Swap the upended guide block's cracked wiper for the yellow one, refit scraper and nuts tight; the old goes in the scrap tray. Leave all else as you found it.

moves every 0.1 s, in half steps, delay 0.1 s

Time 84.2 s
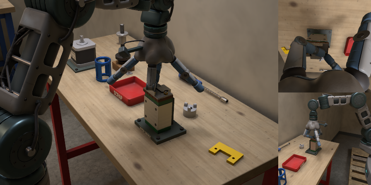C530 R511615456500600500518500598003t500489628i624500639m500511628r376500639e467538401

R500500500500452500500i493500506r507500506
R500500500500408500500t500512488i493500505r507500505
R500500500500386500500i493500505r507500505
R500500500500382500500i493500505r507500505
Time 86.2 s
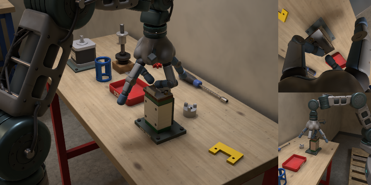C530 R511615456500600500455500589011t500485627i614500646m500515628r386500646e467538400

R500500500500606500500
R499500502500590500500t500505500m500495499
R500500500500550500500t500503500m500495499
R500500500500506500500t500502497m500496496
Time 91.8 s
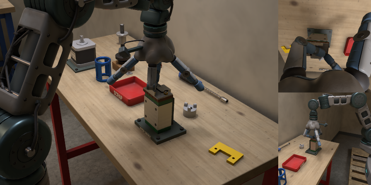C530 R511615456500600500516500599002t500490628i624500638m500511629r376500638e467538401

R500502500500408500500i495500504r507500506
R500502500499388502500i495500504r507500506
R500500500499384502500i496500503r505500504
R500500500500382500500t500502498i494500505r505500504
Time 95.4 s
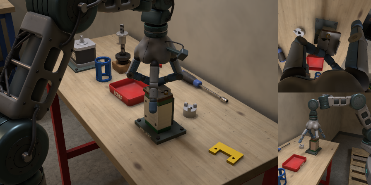C530 R511615456500600500400500496002t500490628i605500652m500510628r396500653e468540400

Rt500501499i501500499m500498498r498500499
R500502500500502500500t500499500i502500499m500501500r497500498
R500502500500558500500t500496500i502500499m500504500
R500500500500598500500t500496500
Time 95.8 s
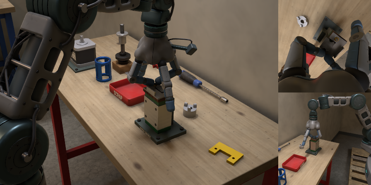C530 R511615456500600500405500470003t500489627i606500652m500511627r395500652e468540400

R500500500500616500500
R500500500500618500500i507500495r492500495
R500500500501618498500i512500492r488500492e497500497
R500500500500618500500i512500491r487500490
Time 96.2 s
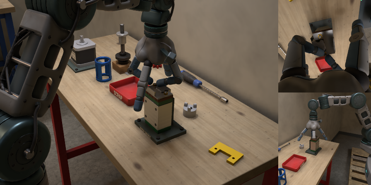C530 R511615456500600500421500561010t500486628i612500648m500514628r389500648e467539400

R500500500500618500500i511500491r489500491
R500500500500616500500t500505500i508500493m500495500r492500493
R498500499500606500500
R501500498500590500500t500505500m500495500
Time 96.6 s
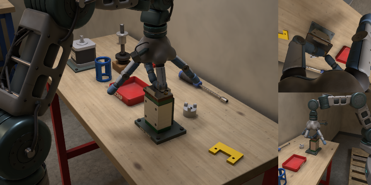C530 R511615456500600500494500600004t500489628i623500639m500512628r378500639e467538401

R500500500500550500500t500500499m500499499
R500502500500506500500t500501498i499500500m500497497r501500501
R500502500500452500500i497500502r504500503
R500500500499410502500t500502499i496500504r505500504
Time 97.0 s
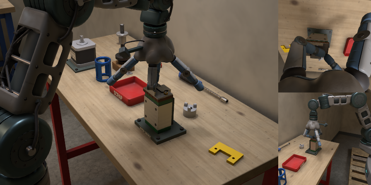C530 R511615456501600500510500600002t500489627i623500639m500511627r377500639e466537401

R500500500499388502500i495500504m500496497r505500505
R500500500500384500500t500503498i494500505r504500504
R500500500500382500500i493500505m500495496r506500504e502510492
R500500500500382500500i493500505r506500504
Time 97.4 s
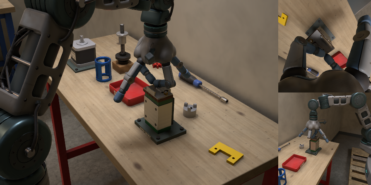C530 R511615456500600500434500575002t500490627i617500644m500510627r382500644e467538401

R500500500500382500500t500504497i493500505m500494495r505500503
R500500500500384500500i493500505r507500505
R500500500500384500500t500504496i493500505m500493494r507500504
R500500500500394500500t500503497i495500503m500495495r505500503
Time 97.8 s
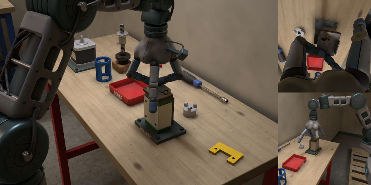C530 R511615456500600500401500485002t500490627i608500650m500510627r391500650e468540400

R500500500500442500500t500501499i501500499m500498499r498500499
R500500500500500500500t500499500i504500497m500501500r495500497
R500500500500560500500t500496500i505500497m500504500r495500497
R500500500500600500500
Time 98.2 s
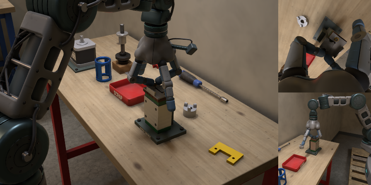C530 R511615456500600500405499470003t500489627i609500650m500511627r390500649e468540400

R500500500501616498500i505500497r496500497e498500499
R500500500501618498500i508500494r492500494
R500500500500618500500i510500492r491500493
R499500502502618501500i509500493r492500493
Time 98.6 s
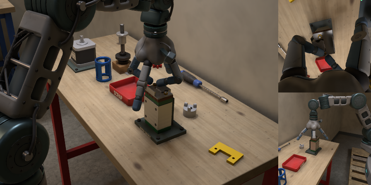C530 R511615456500600500421500562010t500486627i617500644m500514627r382500643e467539400

R500500500500618500500i506500495r494500495
R499500497500616500500t500505500i504500496m500495500
R500500500500606500500
R500500500500588500500t500505500m500495500r499500499
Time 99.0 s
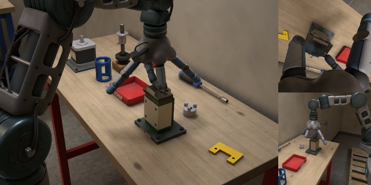C530 R511615456500600500486500599006t500488627i623500639m500513628r377500639e467538401

R500500500500552500500t500500499m500500499
R500502500500518500500t500501498i499500501m500497497r502500502
Ri497500503r505500505
Rt500502499i496500504r507500506
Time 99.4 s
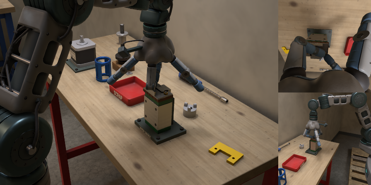C530 R511615456501600500518500598002t500489627i623500639m500511627r378500640e466537401

R500500500500492500500i495500504m500496498
R500500500499452502500t500503498i495500504m500496497r504500503
R500500500499406502500i495500504r505500504e506510495
R502500501500386500500i493500505m500495496r507500505
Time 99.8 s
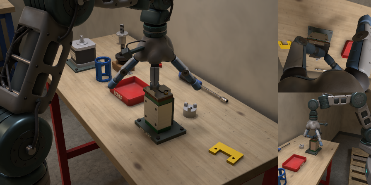C530 R511615456500600500493500600002t500490627i618500643m500510627r383500644e466537401

R502500501500382500500t500504497i493500505m500494495r507500505
R502500501500382500500i493500505
R500500500500382500500t500504496i493500505m500493494r505500503
R500500500500384500500t500505496i493500505r506500503
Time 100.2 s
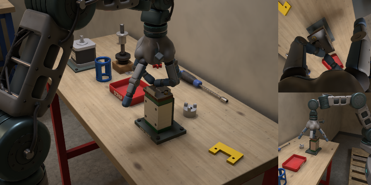C530 R511615456500600500413500549002t500490627i610500650m500511627r391500650e467539400

R500500500500384500500r506500504e503510497
R499500502500384500500i497500501r507500504
R499500502500394500500t500504497i500500499m500494495
R499500502500442500500t500501499i501500499m500498498r500500499
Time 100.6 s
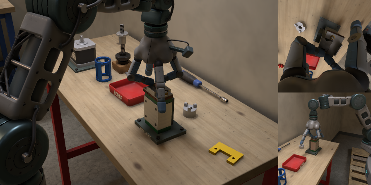C530 R511615456500600500403500476002t500490627i604500653m500511627r397500654e468540400

R500500500500500500500t500499500i502500499m500501500r496500497
R500500500500558500500t500496500i500500501m500503500
R500500500500600500500i501500500m500504500
R500500500500616500500i503500498r495500498
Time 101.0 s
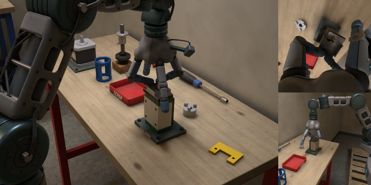C530 R511615456500600500400500500007t500487627i606500652m500513627r395500651e468539400

R500500500500618500500i508500494r491500494
R500500500500618500500i511500492r488500492e500498500
R500500500500618500500i508500494r488500491
R500500500500618500500i506500495r490500492
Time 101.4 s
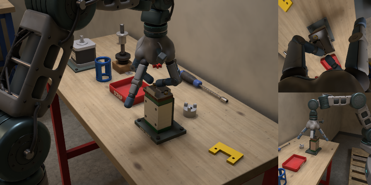C530 R511615456500600500428500570010t500486627i614500646m500514627r385500646e467539400

R500500500500616500500t500505500i509500492m500495500r493500494
R500500500500606500500
R500500500500590500500t500505500m500495500
R500500500500550500500t500501500i502500498m500495500r499500499
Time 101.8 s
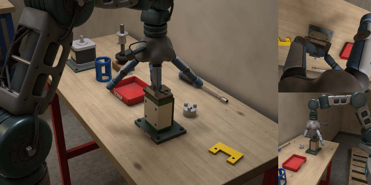C530 R511615456500600500503500600003t500490628i623500639m500511628r377500639e467537401

R500500500500504500500t500501499m500498498
R500502500500452500500t500502497i496500504m500497496r504500503e504508495
R498502499500410500500i494500505r506500505
R500500500500388500500i493500506r507500506
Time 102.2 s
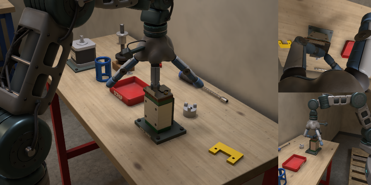C530 R511615456500600500493500600002t500490627i623500639m500511628r378500640e467538401

R500500500500382500500i494500505r506500505
R500500500500382500500t500503498i493500505m500496496r506500505
R500500500500384500500i493500505m500495496r507500505
R500500500498384499500
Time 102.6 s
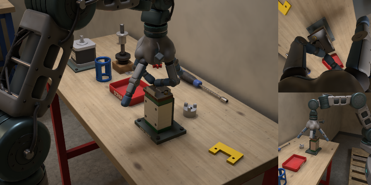C530 R511615456500600500419500558002t500490627i615500646m500511627r385500646e467538400

R498500499500382500500t500504497i493500505m500494495r505500503e503510497
R498500499500384500500i493500504r506500504
R500500500500394500500t500503497i496500503m500495495r504500503
R500500500500442500500t500501499i501500499m500498498r499500500
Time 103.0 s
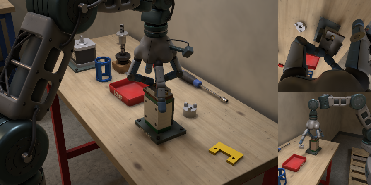C530 R511615456500600500403500476002t500490627i607500651m500511628r392500650e468540400

R500500500501500498500t500499500i505500497m500501500r496500498
R500500500501560498500t500496500m500504500
R500500500500600500500r497500498
R501500498500616500500i504500497r496500497
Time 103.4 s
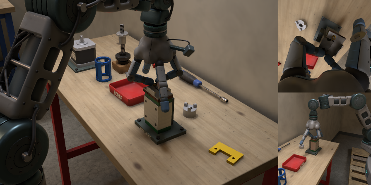C530 R511615456500600500400500500008t500487627i611500649m500513627r389500649e467539400

R500500500500618500500i508500494r493500494
R500500500500618500500i510500492r492500493
R500500500500618500500i509500493r492500493e500500500
R500500500500618500500i506500495r493500494
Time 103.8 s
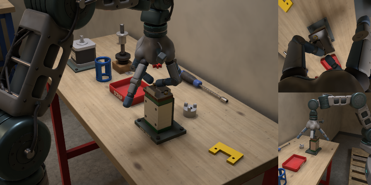C530 R511615456500600500429500570010t500486627i618500643m500515628r382500643e467538400

R500500500502616501500t500505500i504500496m500495500r495500496
R499500502502606501500
R500500500500588500500t500505500m500495500
R500500500500552500500t500499500m500495500
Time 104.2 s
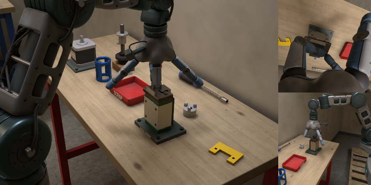C530 R511615456500600500503500600003t500490628i623500639m500511628r376500638e467538400

R500502500500518500500t500501498m500498497
R500502500t500502497i498500502m500497496r503500503
Ri496500503m500498497r504500504
R500500500500492500500t500503498i495500504m500497497r505500504
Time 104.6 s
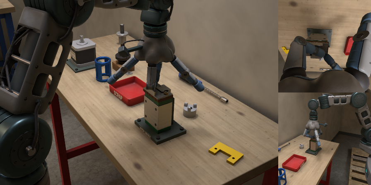C530 R511615456500600500518500598002t500489627i623500639m500510627r377500639e466537401

R500500500500450500500i495500504m500496497r505500504
R500500500500406500500t500503498i493500505r505500504
R500500500500386500500t500504497i493500505m500495496r507500505
R500500500500384500500i493500505r507500505e504510495
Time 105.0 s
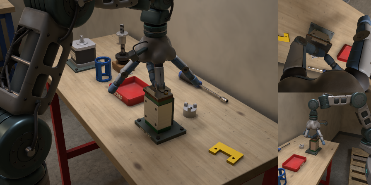C530 R511615456500600500472500596002t500490627i616500644m500510627r383500644e467537401

R500500500500384500500i493500505m500494495r507500505
R500500500500382500500i493500504r507500505
R500500500498382499500t500505496i493500504m500493494r507500505
R500500500500382500500i493500504r507500504
